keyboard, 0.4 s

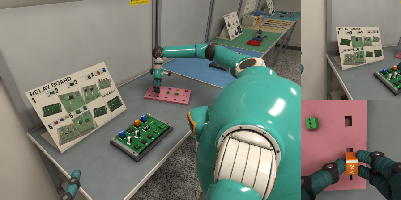R 44 597 1028, 1 100 -3, -28 -3 -96, 10, tips 0 -13 145, 12 15 147, -12 14 147. L -219 338 202, -37 7 93, 92 -6 38, 126, tips 0 75 145, 12 -74 147, -12 -74 147. Base. Camera 664, 0 55 84, 100 1 0

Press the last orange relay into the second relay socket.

R> a18 r34 s41 e13 x10
